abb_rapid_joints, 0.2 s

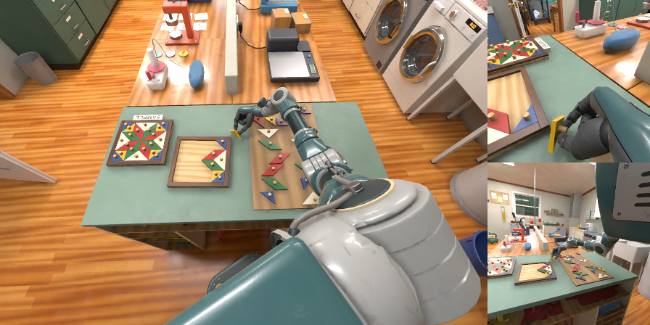R joints 24 30 2 56 76 -71 -28, 571 -296 36, -14 59 -79, 98 22 -1, 1, tips 15 35 124, 16 59 126, 7 44 70, -10 40 61, -21 40 56. Torso joints 850. Base. Head -32 60. Camera 110 -40 694, 42 -26 -87, -52 -85 0
MoveAbsJ [24.1,30.5,1.5,56.2,76.5,-71.1,-28.3], vmax, fine, tool0;
g_MoveTo 0.8;
Set_thumb [15.4,35.4,124.3];
Set_index [15.7,58.8,125.6];
Set_middle [6.6,43.7,69.5];
Set_ring [-9.7,40.1,61.5];
Set_little [-21.3,39.5,55.9];
Set_torso [850.5];
Set_base [0.0,0.0,0.0];
Set_head [-31.6,60.3];

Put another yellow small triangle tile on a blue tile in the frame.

MoveAbsJ [21.8,31.2,-1.1,64.8,69.2,-66.2,-22.3], vmax, fine, tool0;
g_MoveTo 0.0;
Set_thumb [15.9,38.7,123.5];
Set_index [16.7,54.8,124.6];
Set_middle [6.6,43.7,68.9];
Set_ring [-9.8,40.7,60.8];
Set_little [-21.3,40.5,55.0];
Set_base [-0.2,-0.1,0.0];
